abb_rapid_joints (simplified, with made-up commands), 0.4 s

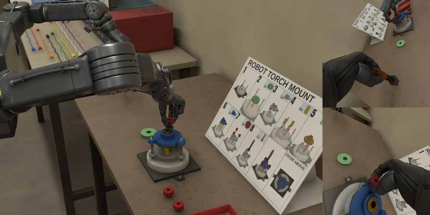R joints 110 25 -124 100 77 -32 43, 542 -14 121, -1 -2 -100, 74 67 -2, 20, tips 13 23 104, 20 55 105, 5 56 105, -8 34 48, -18 34 43. L joints 102 87 -99 110 104 -58 -21, 463 361 189, 0 0 -100, -76 65 0, 15, tips 12 -24 105, 18 -52 106, 3 -50 105, -10 -45 102, -23 -46 92. Torso joints 705. Base. Camera 260 -1041 715, 22 86 -46, 97 -25 -2
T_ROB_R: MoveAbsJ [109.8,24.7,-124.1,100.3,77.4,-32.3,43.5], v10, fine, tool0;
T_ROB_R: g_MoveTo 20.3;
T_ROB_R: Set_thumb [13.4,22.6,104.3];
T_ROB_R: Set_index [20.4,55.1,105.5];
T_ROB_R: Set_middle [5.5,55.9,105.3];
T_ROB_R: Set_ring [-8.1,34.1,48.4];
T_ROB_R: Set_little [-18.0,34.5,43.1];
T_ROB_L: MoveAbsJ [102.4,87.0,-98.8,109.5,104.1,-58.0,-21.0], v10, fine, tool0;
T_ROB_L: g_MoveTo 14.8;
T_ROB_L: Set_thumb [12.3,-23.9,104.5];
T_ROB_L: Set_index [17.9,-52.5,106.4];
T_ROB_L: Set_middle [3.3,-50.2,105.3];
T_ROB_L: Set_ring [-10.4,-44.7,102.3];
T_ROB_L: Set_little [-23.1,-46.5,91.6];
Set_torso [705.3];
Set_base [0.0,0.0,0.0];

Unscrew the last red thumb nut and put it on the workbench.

T_ROB_R: MoveAbsJ [95.0,28.8,-105.4,86.1,115.1,-44.3,-33.1], v200, fine, tool0;
T_ROB_R: g_MoveTo 5.4;
T_ROB_R: Set_thumb [13.7,40.5,98.6];
T_ROB_R: Set_index [18.6,46.3,102.8];
T_ROB_R: Set_middle [5.2,47.7,102.1];
T_ROB_R: Set_ring [-8.1,34.6,47.9];
T_ROB_R: Set_little [-17.9,34.9,43.0];
T_ROB_L: MoveAbsJ [102.5,87.0,-98.7,109.4,104.2,-58.2,-21.0], v10, fine, tool0;
T_ROB_L: g_MoveTo 0.0;
T_ROB_L: Set_thumb [14.0,-37.9,100.6];
T_ROB_L: Set_index [17.2,-38.8,101.5];
T_ROB_L: Set_middle [4.0,-49.0,105.2];
T_ROB_L: Set_ring [-10.4,-44.6,102.3];
T_ROB_L: Set_little [-23.0,-46.5,91.6];
Set_base [-0.1,0.0,0.0];
